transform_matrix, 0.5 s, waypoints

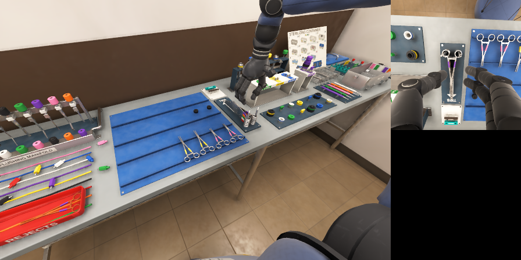R 670 -408 146, 0 1 -100, -18 98 1, 38, tips 0 -31 177, 15 30 178, -15 29 178. Base. Head -14 44. Camera 134 -28 538, 69 -17 -70, -24 -97 0
matrix: -0.984 -0.178 0.004 0.670 -0.178 0.984 0.011 -0.408 -0.005 0.010 -1.000 0.146; gripper: 0.038; thumb: 0.000 -0.031 0.177; index: 0.015 0.030 0.178; middle: -0.015 0.029 0.178
base: 0.000 0.000 0.000
head: -0.246 0.770

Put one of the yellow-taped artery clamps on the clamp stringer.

matrix: -0.978 -0.209 0.001 0.604 -0.209 0.978 0.010 -0.240 -0.003 0.009 -1.000 0.115
head: -0.244 0.771
